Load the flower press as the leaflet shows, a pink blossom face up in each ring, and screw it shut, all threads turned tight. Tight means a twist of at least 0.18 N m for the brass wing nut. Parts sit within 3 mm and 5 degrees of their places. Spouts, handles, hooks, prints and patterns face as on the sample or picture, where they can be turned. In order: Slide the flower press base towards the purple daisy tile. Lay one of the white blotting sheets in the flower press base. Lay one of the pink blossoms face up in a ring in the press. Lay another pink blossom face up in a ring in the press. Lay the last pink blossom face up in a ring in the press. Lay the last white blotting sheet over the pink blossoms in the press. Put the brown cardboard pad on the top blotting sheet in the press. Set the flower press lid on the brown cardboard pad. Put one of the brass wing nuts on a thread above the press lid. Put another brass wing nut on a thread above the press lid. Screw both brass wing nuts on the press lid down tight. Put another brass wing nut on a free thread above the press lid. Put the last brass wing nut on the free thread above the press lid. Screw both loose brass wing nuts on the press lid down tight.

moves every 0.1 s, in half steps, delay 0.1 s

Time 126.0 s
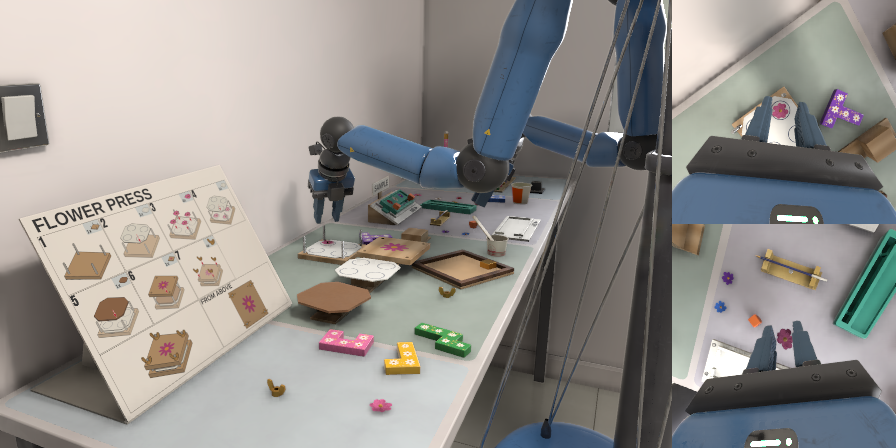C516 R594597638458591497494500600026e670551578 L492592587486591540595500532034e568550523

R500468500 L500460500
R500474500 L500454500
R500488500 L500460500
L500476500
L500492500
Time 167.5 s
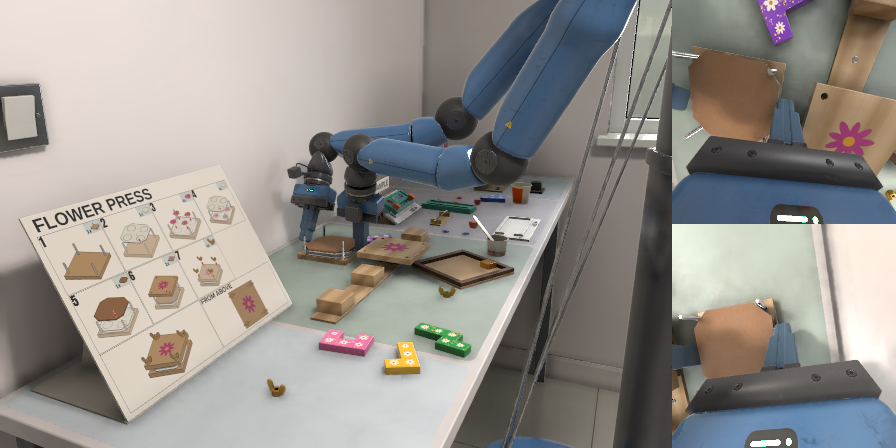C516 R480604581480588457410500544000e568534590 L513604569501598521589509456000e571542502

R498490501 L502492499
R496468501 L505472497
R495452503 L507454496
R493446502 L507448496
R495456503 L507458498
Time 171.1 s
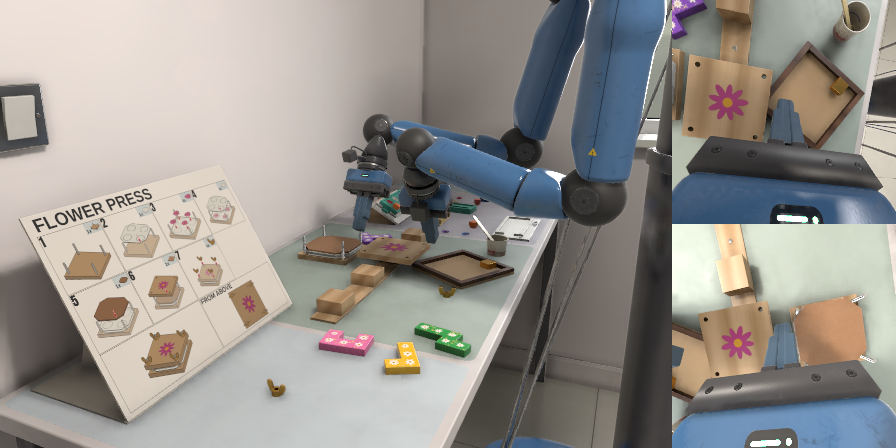C516 R511592562478588459411500546000e603551581 L550592546522588541588500453000e600553475

L500500500
hold
R504508499 L500508502
R507524498 L495524503
R507536496 L493534504
R507538496 L493536504502498500500
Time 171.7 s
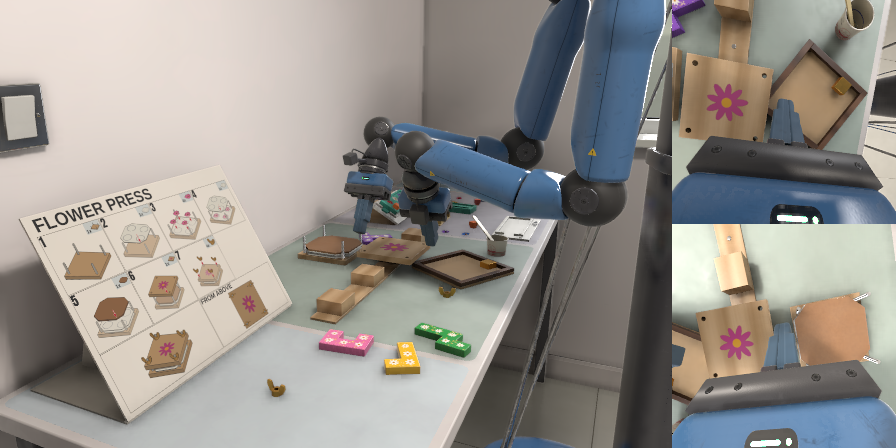C516 R512594562478588459411500546000e604551581 L549595546522588541588500453000e600553475

R507532498 L493530504
R507518498 L493518502500500500500
R507506498 L493508502
R507502498 L495502503
R505500495 L495500503
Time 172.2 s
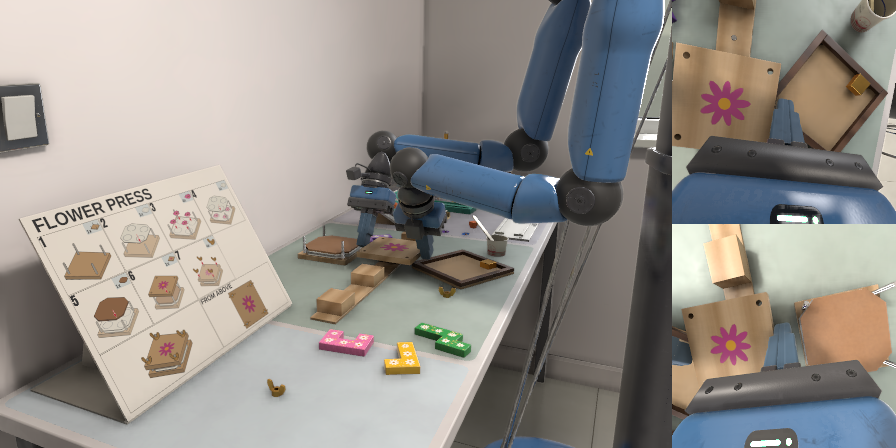C516 R513601562478588458411500546000e606551580 L547601547522588542589500454000e599553475

R505500495 L495500503
R505500497 L496500501
hold
R504492499 L498490501
R504474499 L498472501
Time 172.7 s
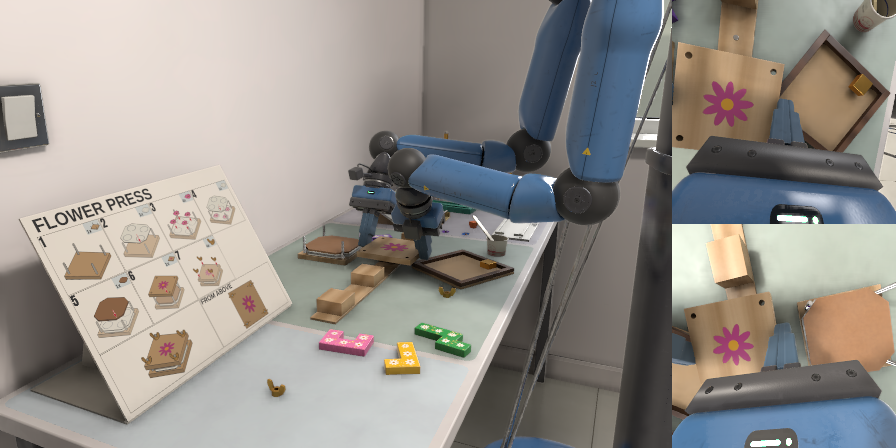C516 R514601561477588459412499547000e607551580 L546601548522588542589500454000e598552476

R504460499 L497458503
R504456499 L497454503
R505468497 L498464501
R503486497 L496482501
hold
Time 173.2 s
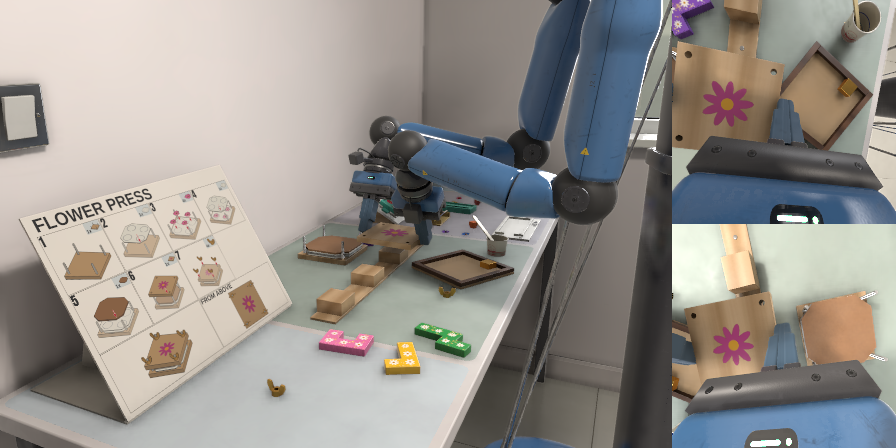C516 R514593561477588459412499547000e607551580 L547593548522588541589499454000e597552477

hold
R504500499
R497500503 L490496508
R483500512 L477494517
R473500516 L466494522
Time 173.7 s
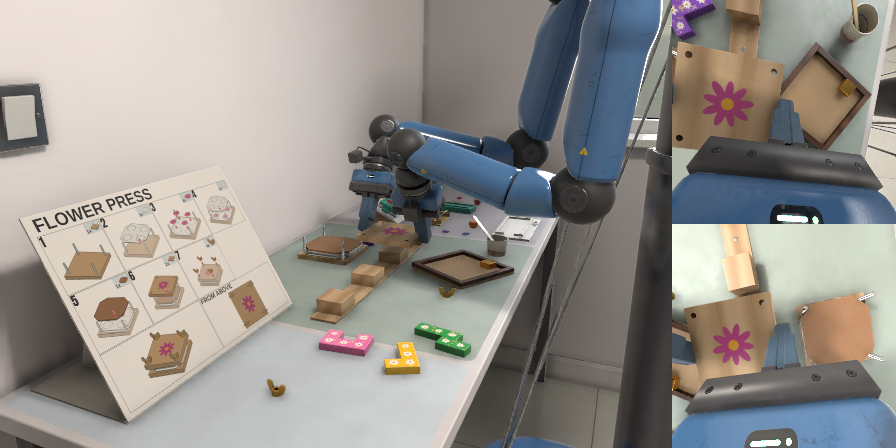C516 R514592561477588459412499547000e606551580 L546592548522588541589499454000e596552477

R471500517 L464496522502498500500
R478500513 L471496517
R492500506
L495496503
hold
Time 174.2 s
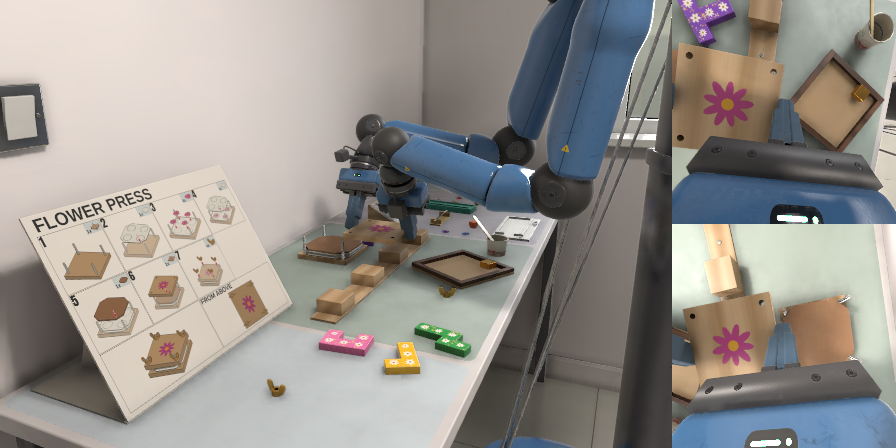C516 R507592565478588459412499547000e599550581 L539592552523588542589499454000e591552481

hold
hold
hold
R511502499499498498500 L505498503
R512500501 L506498508500498502500
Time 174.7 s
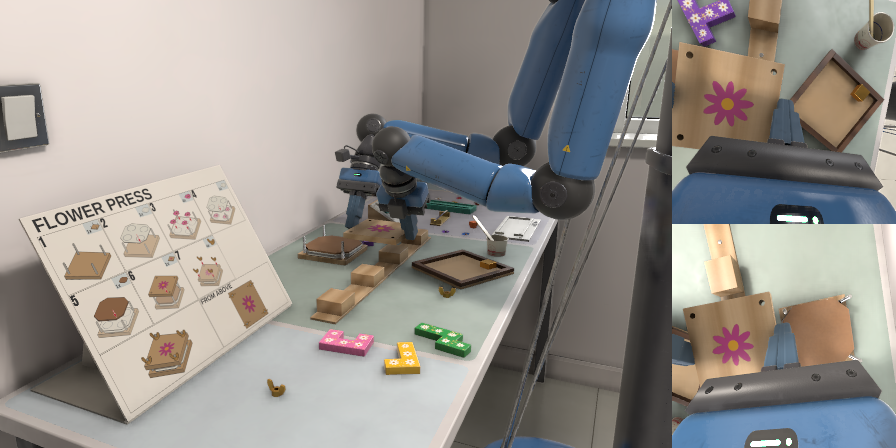C516 R507592565477588459412499547000e599550581 L539592552522588542589499454000e591552481

R481500518500498500500 L475498525
R443500537500496500500 L435496544501496502500
R420502548 L413498552
R415502549 L408498553
R420500546 L412498548
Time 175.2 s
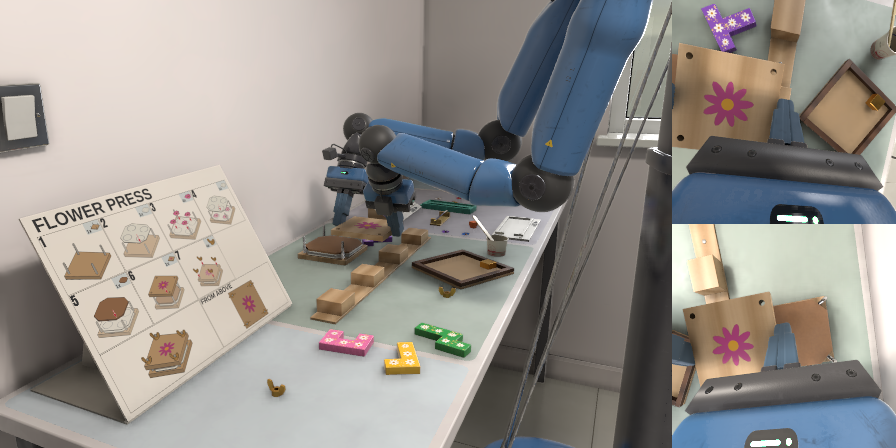C516 R500592571478588458411499545000e589546584 L533592558521588542590500456000e581549488

R431500538 L424496541
R454508526 L448504528501498502500
R478514513 L469512515
R493512504 L486510507
hold
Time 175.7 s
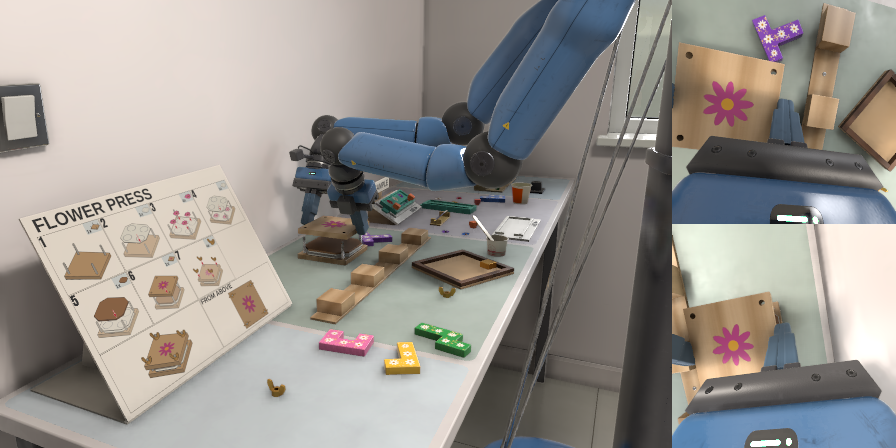C516 R481594581479588458410499545000e572537590 L513594569522588542590499456000e566542498

hold
hold
R504504499500498498500 L497500503
R502506499 L495502503
R503508497 L496506501
R505510497 L498506501
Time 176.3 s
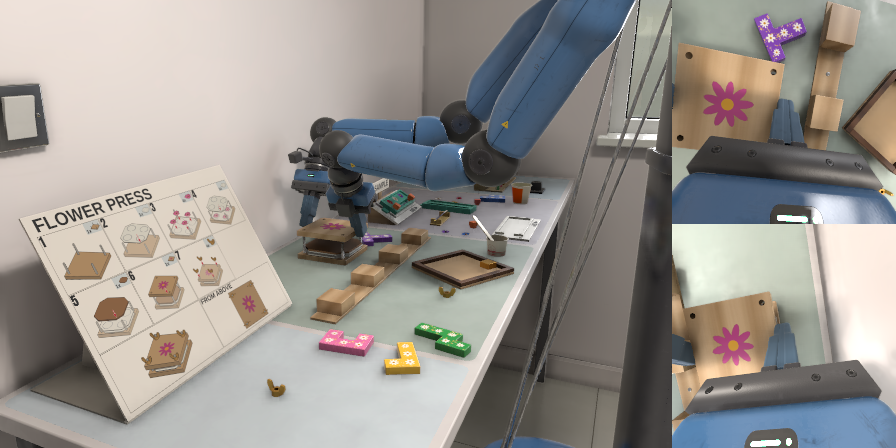C516 R480595582479588458410499544000e571536590 L513595569521588542590499456000e566541498

L498504501
R504502499
hold
hold
R502510499 L498506501
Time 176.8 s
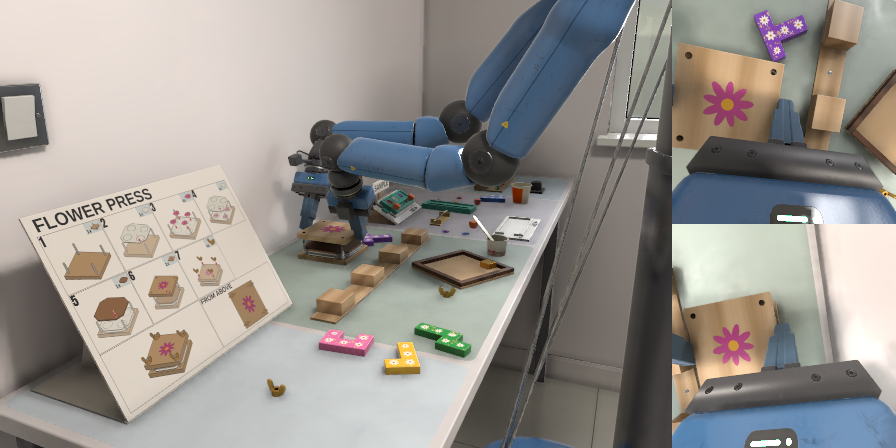C516 R480597581479588458410499544000e571536590 L513597569521588542590499456000e566541498

R502520499 L498514501
R502520499 L500516500
R502518500 L500516500
R502514500 L500514500
R500510500 L500510500
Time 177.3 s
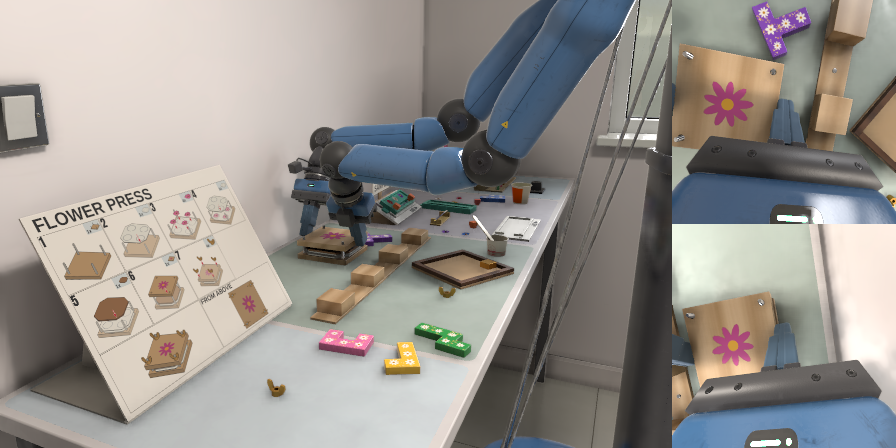C516 R480601581479588458410500544000e570535590 L513601569521588542590500456000e566541498

R498506501 L502504499
R498502501 L505500497
R495498503 L507500498
R495498503 L505500497
hold
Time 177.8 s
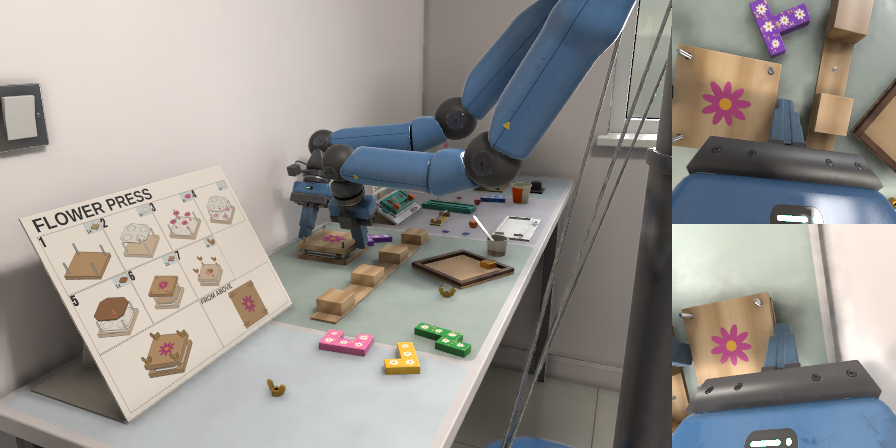C516 R480602582479588458410500544000e568534590 L514602569520588543590500457000e567542498

R500496500 L502496499
R498478501 L504480499
R495460503 L507464498
R493452504 L509456496
R493456502 L509458496
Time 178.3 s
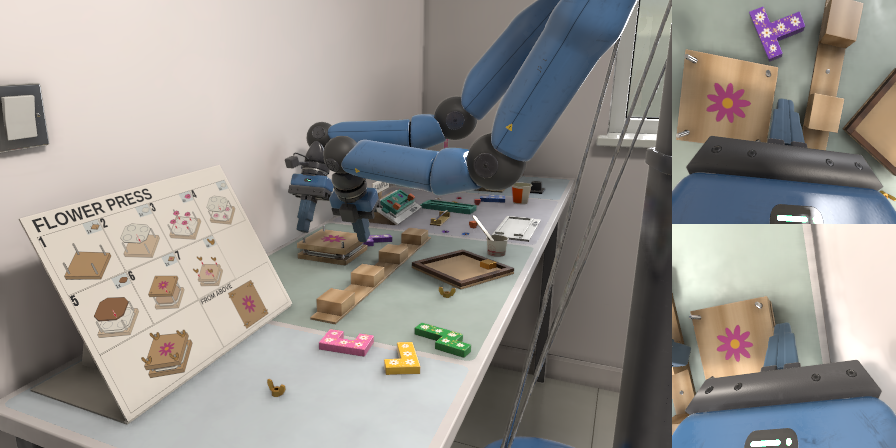C516 R478597582479588458410500544000e568534591 L515597568520588542590500457000e568543497

R496474501 L504474499
R500492500
L500498500
R500500500
hold
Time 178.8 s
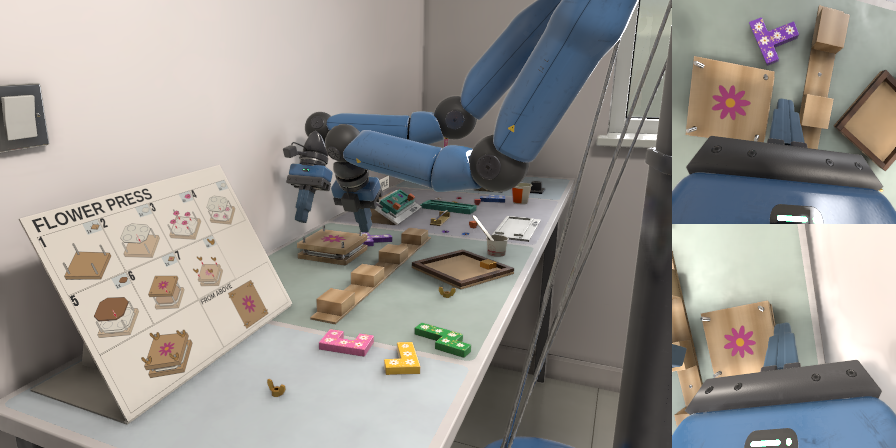C516 R478592583479589458410500544000e568534591 L516592568521588542590500457000e569543497

hold
R515500522504492501522 L510500484499510506522
R529500547508482502500 L521502464497520514500
R543494567511474505500 L533504451496528517500
R550486581513468505500 L538502446495534519500
R552480587511468505500 L539502444493536519500
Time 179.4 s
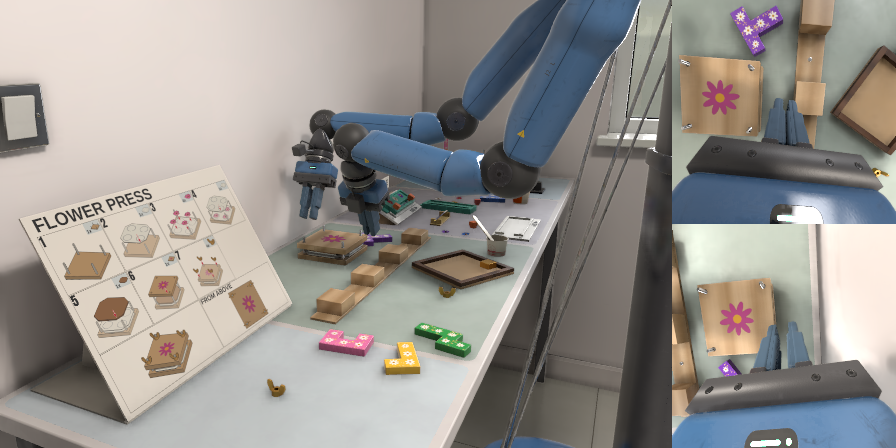C516 R483592592482590461406496533022e571535593 L520593561518591538583506445013e574546493

R548476588511468505500 L535504445493536519500
R546476586513468505500 L532504448494534517500
R546476588513470507500 L532504448492534515500
R546476588515472508500 L531502450493532513500
R546476588516472508500 L533502453493532513500
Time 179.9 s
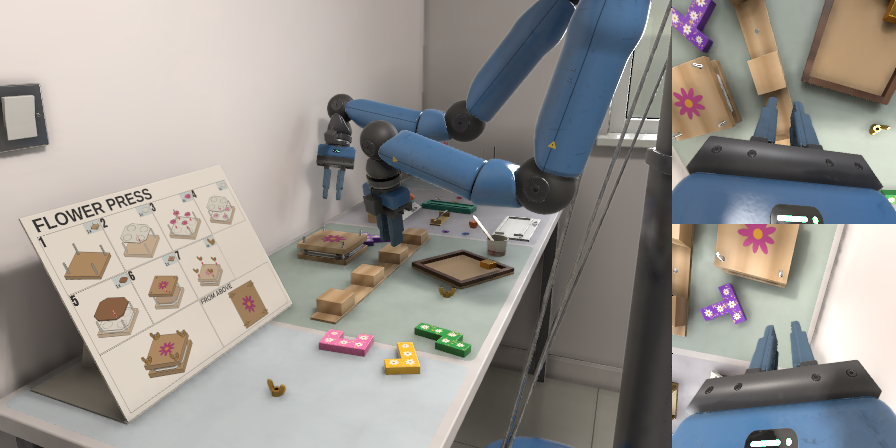C516 R497585616488593467401488502022e576537601 L529593546513595527558515420022e586551484

R545478590516472508500 L533502453493532513500
R545480592516472508500 L531502452491532512500
R543484591517474506500 L531504452491532510500
R542488593519474507500 L531504452492532508500
R544492594519474505500 L531504452491532510500
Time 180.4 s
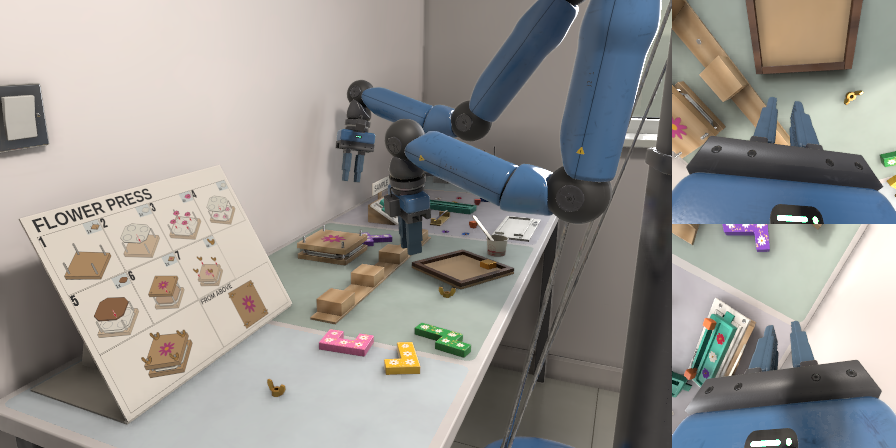C516 R510580641487597478405481474022e581537608 L538594532508598517529514405022e597552477

R544496594520476501500 L531504452491532510500
R544500594519476499500 L531504452490532508500
R544506594518476494500 L531504452490532508500
R544512594517478490500 L531508452490532508500
R542518587514480487500 L528510453490532506500
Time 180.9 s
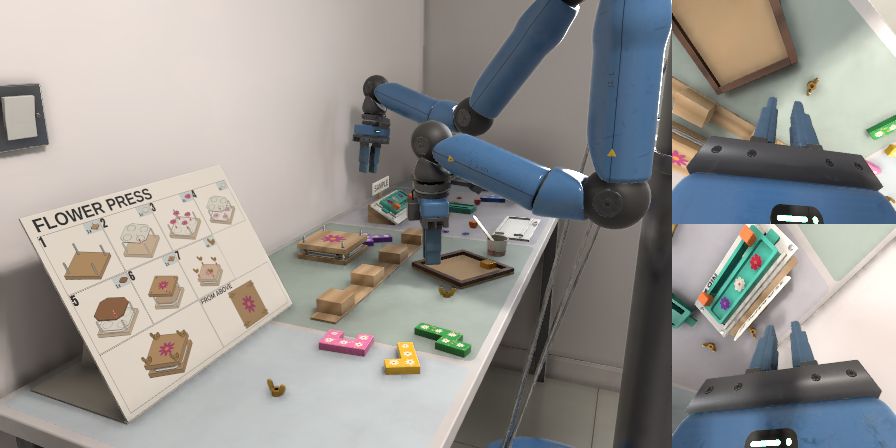C516 R522579668490599493415488449022e584535617 L546595519503600507497507400022e608552469

R533526566509486488500 L524514463491526504500
R522528543507492489500 L517516475493516502500
R511518521503496495500 L507510487498508501500
hold
hold
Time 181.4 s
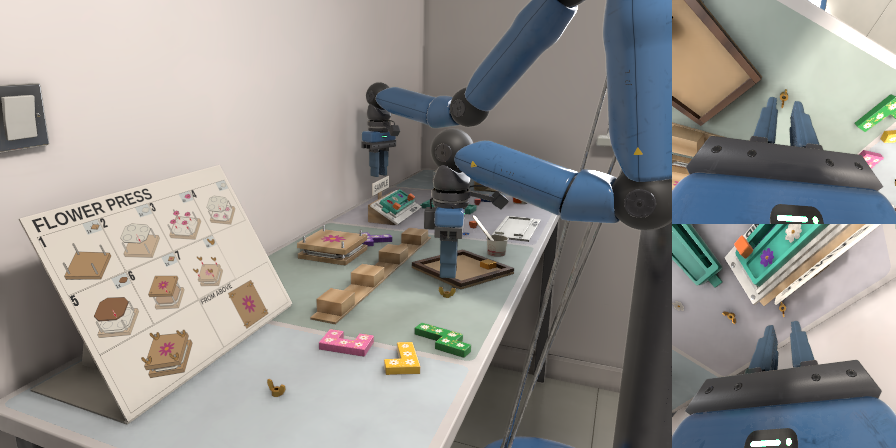C516 R530586683500600499421500439022e583530624 L552598510500600500477500403022e615551463

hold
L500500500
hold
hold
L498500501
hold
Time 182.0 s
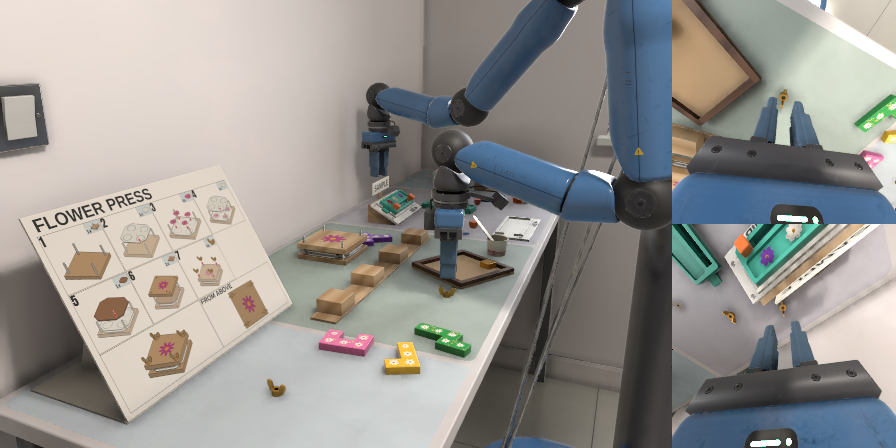C516 R530585683500600499421500439022e583530624 L552599510500600500477500403022e615551463

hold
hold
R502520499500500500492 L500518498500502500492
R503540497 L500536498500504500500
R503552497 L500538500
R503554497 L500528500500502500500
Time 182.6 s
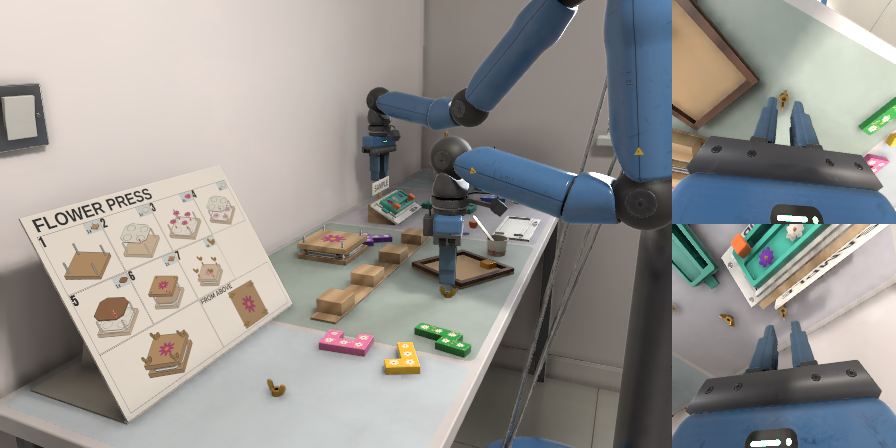C516 R530590683500600499421500439021e583531623 L551603510500600500475500403021e615551463

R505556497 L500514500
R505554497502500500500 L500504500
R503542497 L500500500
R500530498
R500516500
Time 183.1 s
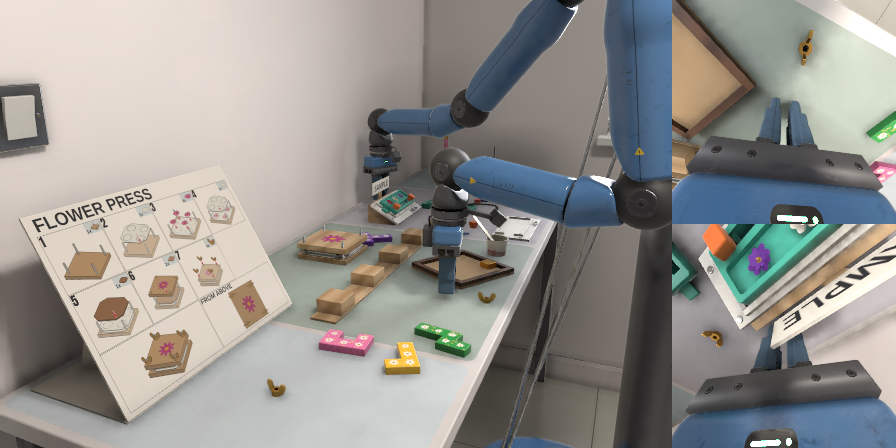C516 R531604682500600500421500439014e583531623 L551607510500600500475500403014e616551463

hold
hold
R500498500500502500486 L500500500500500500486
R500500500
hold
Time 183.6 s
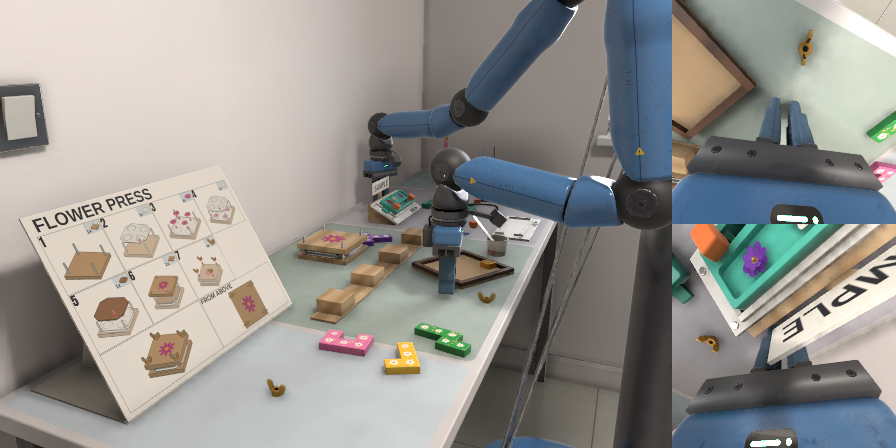C516 R531607682500600500420500440014e583531624 L551607510500600500475500403014e616551463

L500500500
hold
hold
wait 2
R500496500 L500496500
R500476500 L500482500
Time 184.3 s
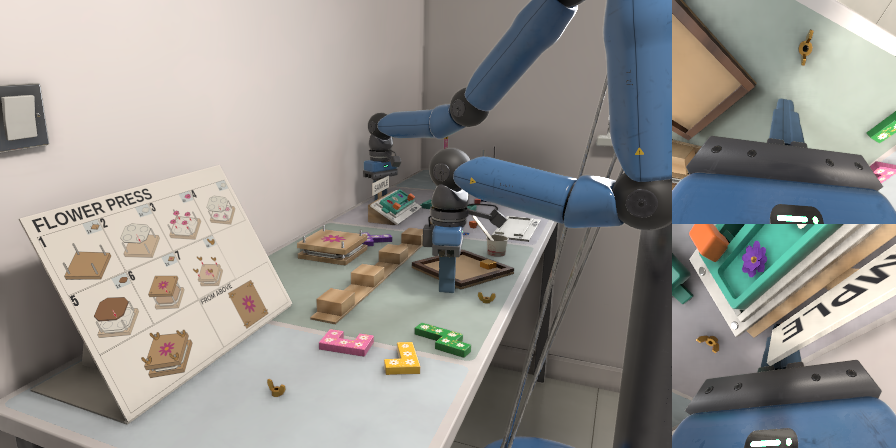C516 R531607682500600500420500440002e583531624 L551607510500600500475500403000e616551463

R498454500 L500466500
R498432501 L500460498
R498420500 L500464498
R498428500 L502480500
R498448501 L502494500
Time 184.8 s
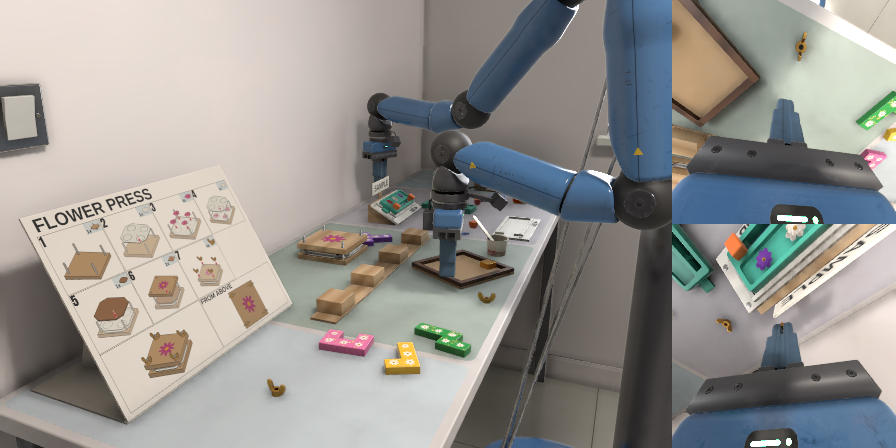C516 R530591682500600500420500440002e584532622 L551598510500600500475500403000e615551464

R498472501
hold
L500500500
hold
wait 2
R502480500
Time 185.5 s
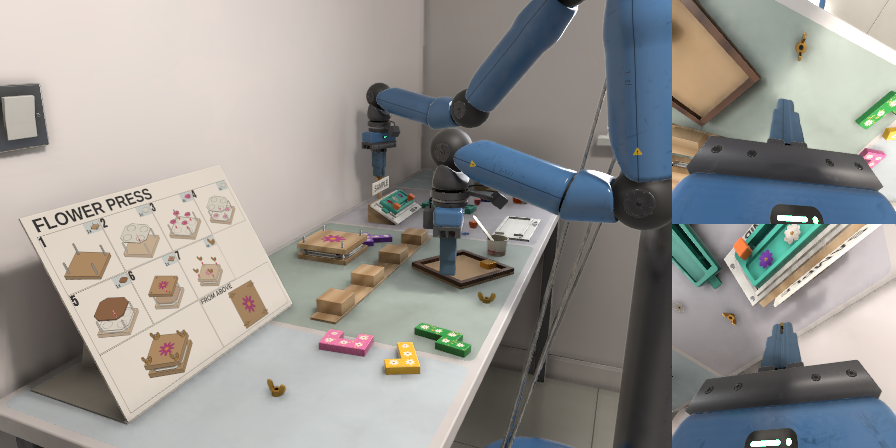C516 R530585683500600500420500440002e583531623 L551598510500600500475500403000e615551464

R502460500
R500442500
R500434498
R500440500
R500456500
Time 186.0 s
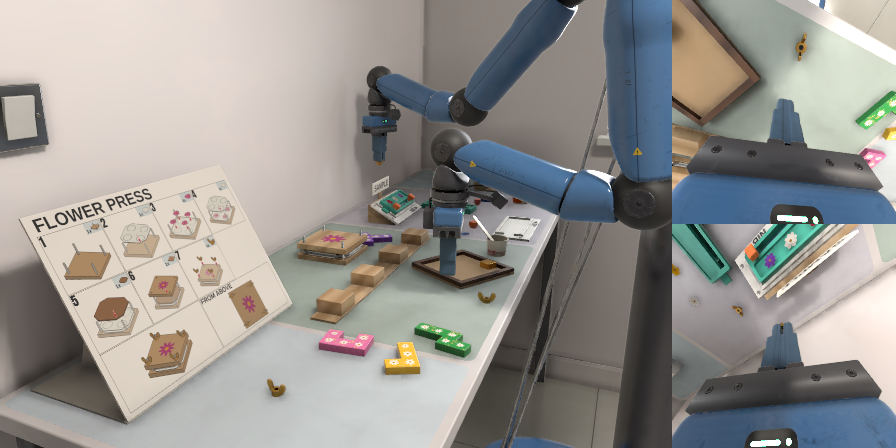C516 R530572682500600500420500440002e583530624 L551598510500600500475500403000e615551464

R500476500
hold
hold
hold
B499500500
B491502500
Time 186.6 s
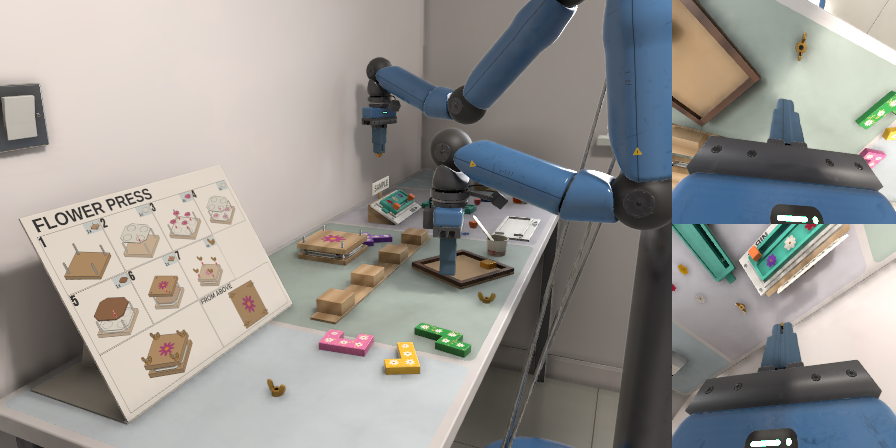C516 R530568683500600500420500440002e582529625 L551598510500600500475500403000e615551464

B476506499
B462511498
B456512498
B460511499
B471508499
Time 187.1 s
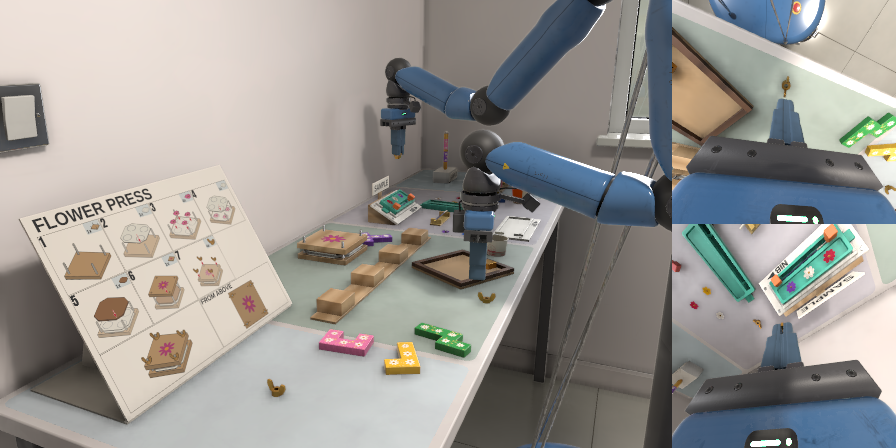C516 R547568675500600500420500440002e595529618 L567598503500600500474500403000e628551457

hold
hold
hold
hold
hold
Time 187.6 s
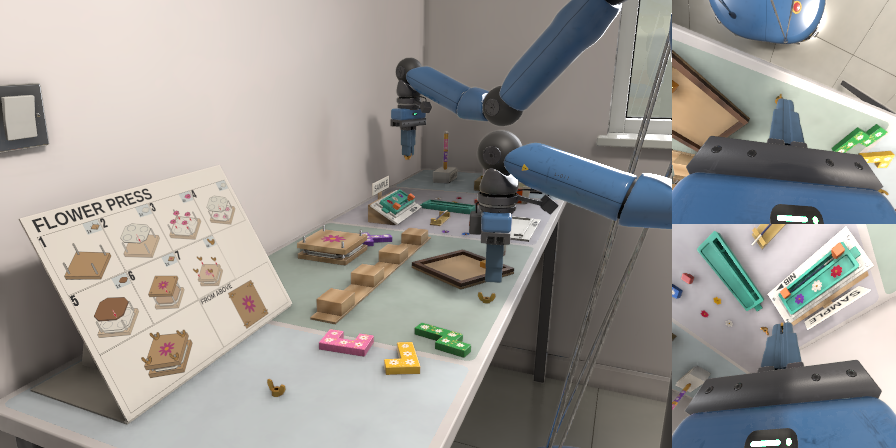C516 R550569674500600500420500440002e602529615 L570598502501600500474500403000e635551454

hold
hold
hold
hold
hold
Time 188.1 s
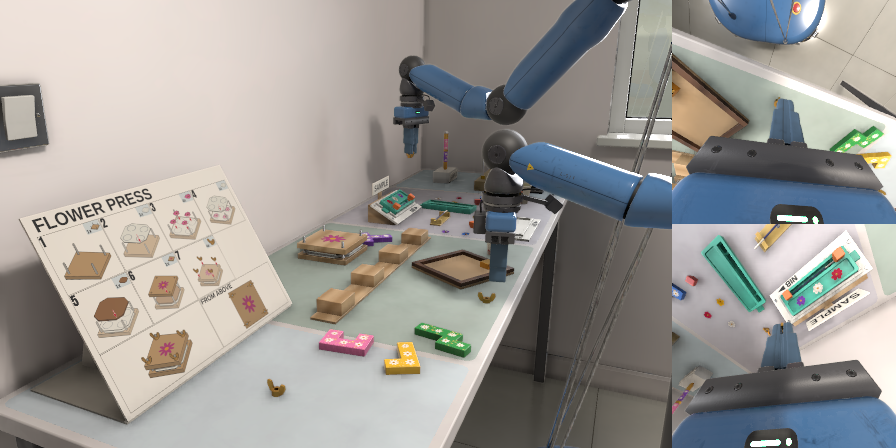C516 R552567673499600500420500440002e603529615 L572598500500600500474500403000e635551454

L487502509500500500522 B500500500
L482502514500498500500
L487500509
hold
hold
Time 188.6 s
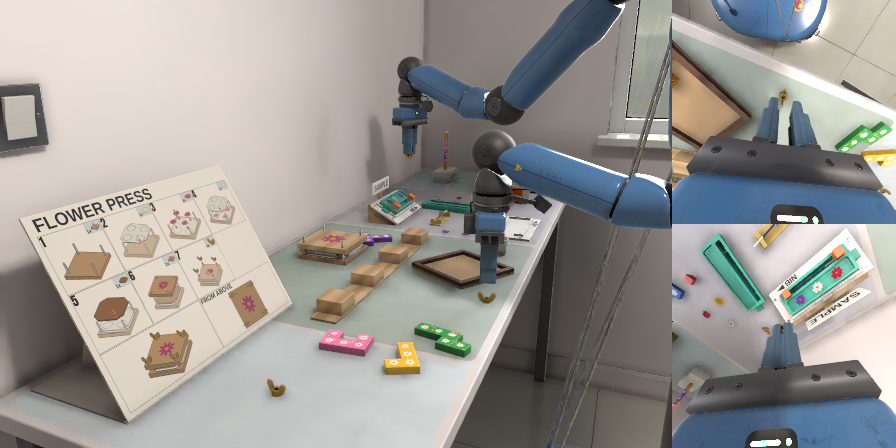C516 R551568673500600500420500440002e602529615 L568598503500600500475500403019e632552456

hold
hold
hold
hold
hold
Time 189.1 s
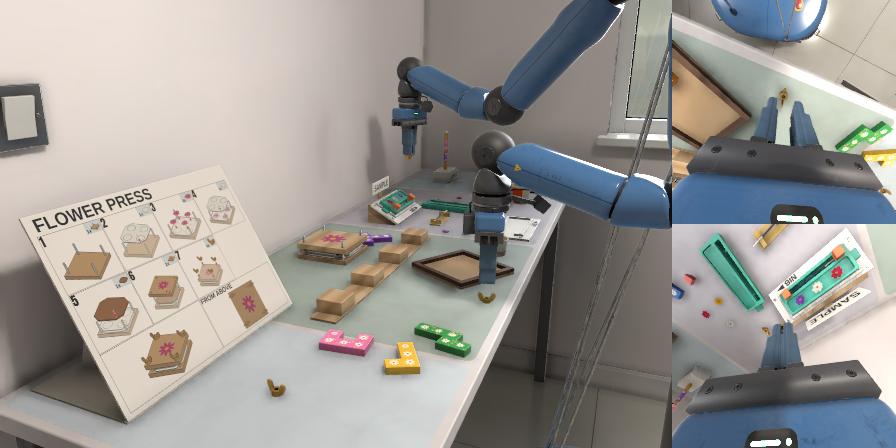C516 R551568673500600500420500440002e603529615 L568598503500600500475500403022e632552456

hold
hold
hold
hold
hold
L500518498500500502492
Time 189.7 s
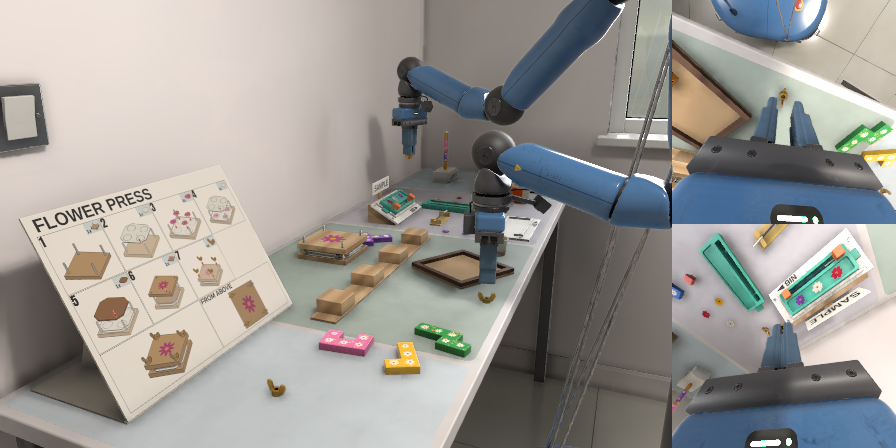C516 R551568673500600500420500440002e603529615 L568598503500600500475500403022e632552456

L500536498
L502536500502500500500
L500528500
L500516500
hold
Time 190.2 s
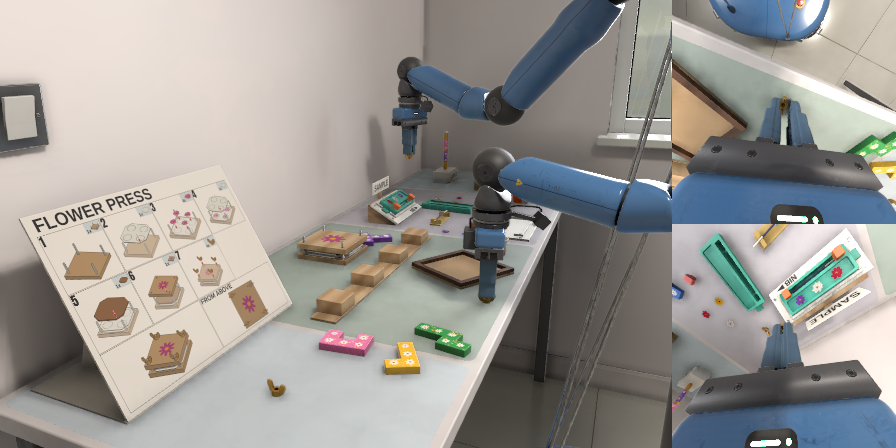C516 R551568673500600500420500440002e603529615 L568606503500600500475500403014e633552455

L500500500
L500500500500500500486
hold
L500500500
hold
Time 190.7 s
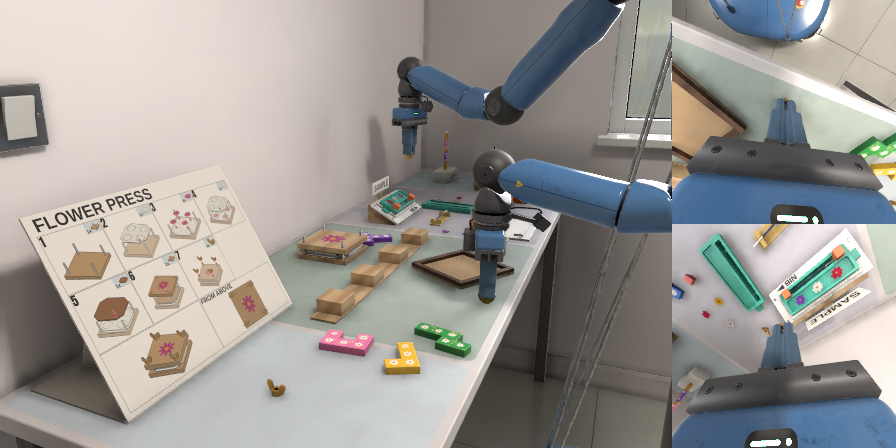C516 R551568673500600500420500440002e603529615 L568607503500600500475500403002e633552455

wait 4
L500498500
L500482500
L500466500
L500460500
L500464500
L500478500
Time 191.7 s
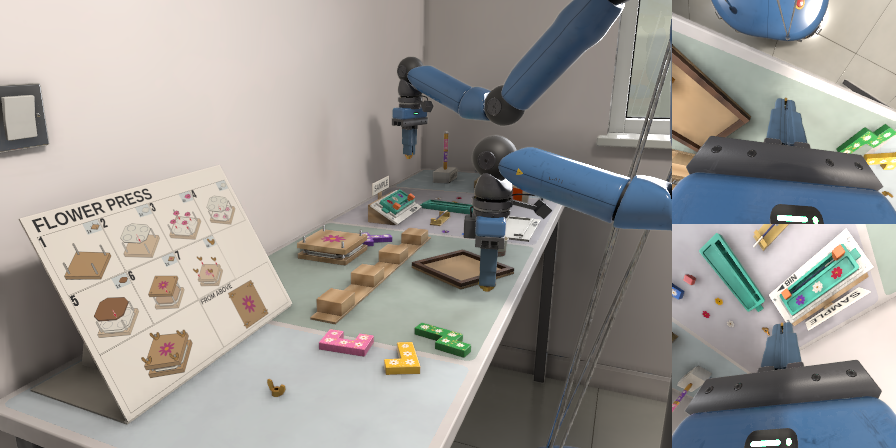C516 R551568673500600500420500440002e603529615 L568601503500600500475500403002e632552456

hold
hold
hold
L500480498
L502464499
L502474500
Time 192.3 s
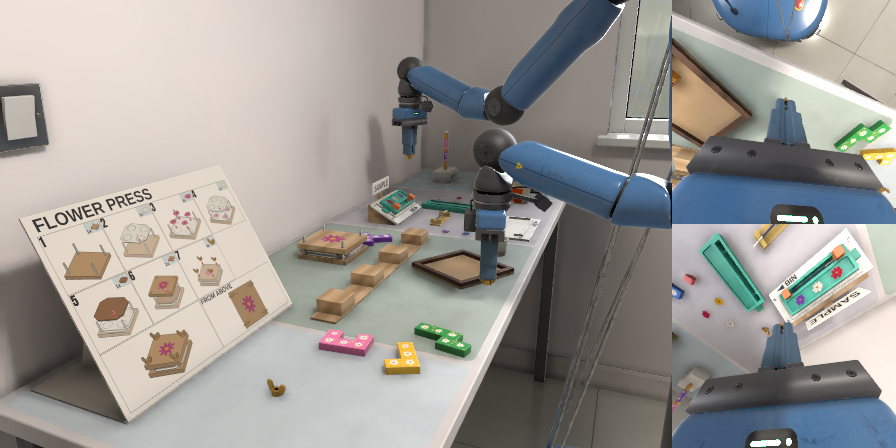C516 R551568673500600500420500440002e603529615 L568596503500600500475500403002e632552456

hold
hold
hold
B502500498
B507499492
B514498484
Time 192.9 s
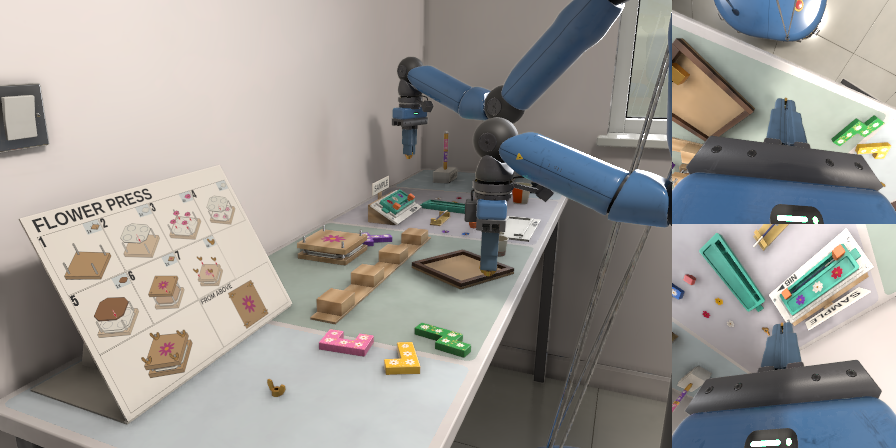C516 R551568673500600500420500440002e602529615 L568593503500600500475500403002e631552456

B521497476
B527496470
B531495465
B532494462
B533494461
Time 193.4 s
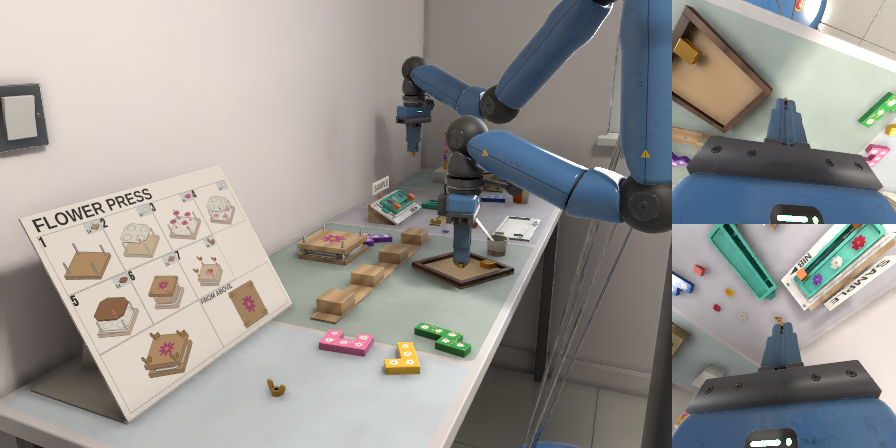C516 R555568685500600500415500447002e601529624 L558593513500600501467500406002e614552463

B531495463
B529495466
B524496471
B519497478
B512498486
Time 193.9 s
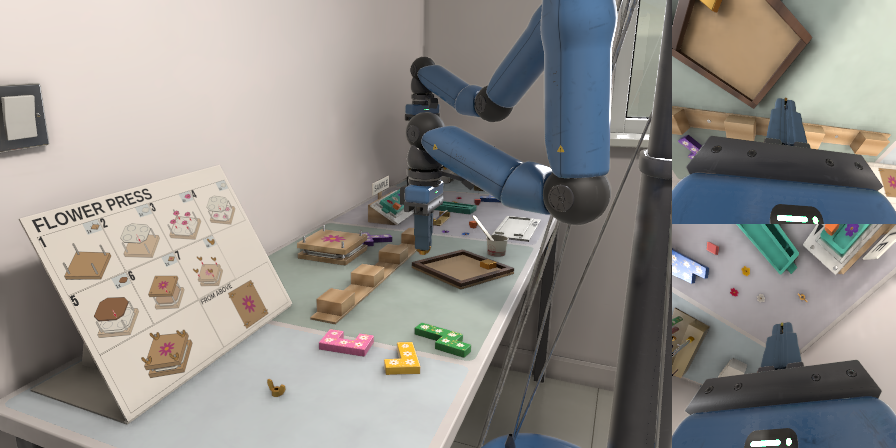C516 R564568704500600500409500459002e601529636 L543593534500600500454500411002e592552475

B505499494
hold
hold
hold
hold
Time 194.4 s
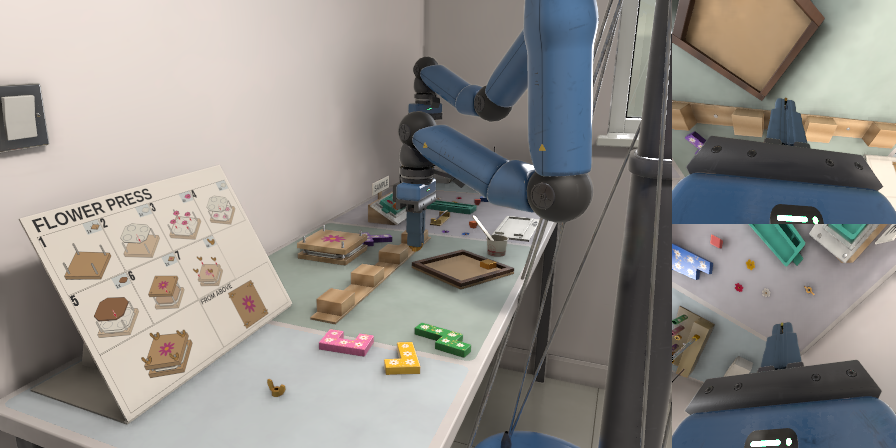C516 R567568708500600500407500463002e602529639 L540593539500600500451500413002e589552478

hold
L498500501
hold
hold
hold
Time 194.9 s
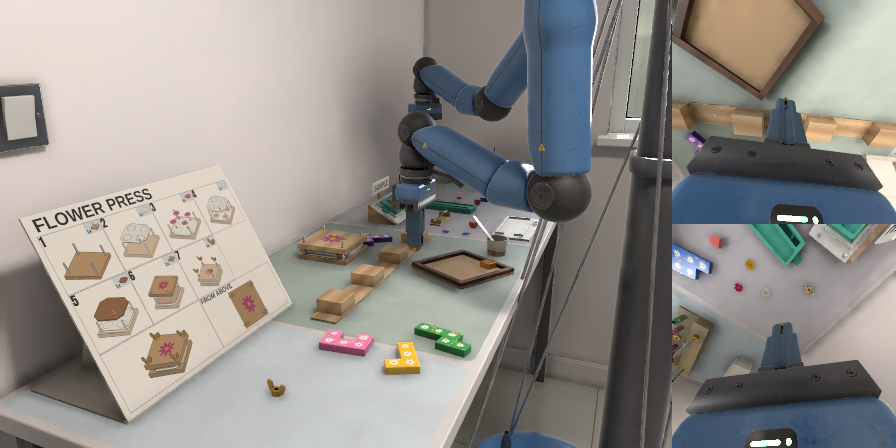C516 R567568708500600500407500463002e602529639 L539593539500600500451500413002e588552478

R489504477503486503500 L488498505500490500500
R473512450505472503500 L474496512498480500500
R463518427507460504500 L465494518498470500500
R456518415507450504500 L457494522500464500500
R456518406507446504500 L455494522500462500500
